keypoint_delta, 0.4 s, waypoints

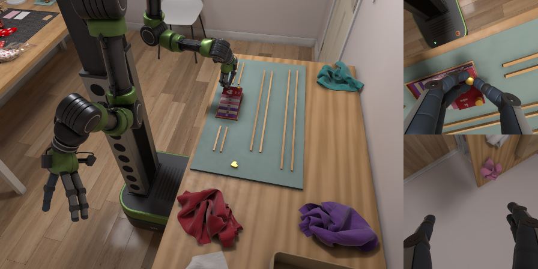R -358 630 339, -2 65 -76, 83 -41 -37, 126, tips 0 -75 146, 12 74 147, -12 74 147. L 93 912 1148, -1 100 0, 63 1 78, 4, tips 0 13 145, 12 -11 146, -12 -7 146. Base. Camera 985, -3 74 67, 100 4 0

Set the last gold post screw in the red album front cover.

R500500501 L500501498505500483496501520t500492497i500509496m500505498 B500500500
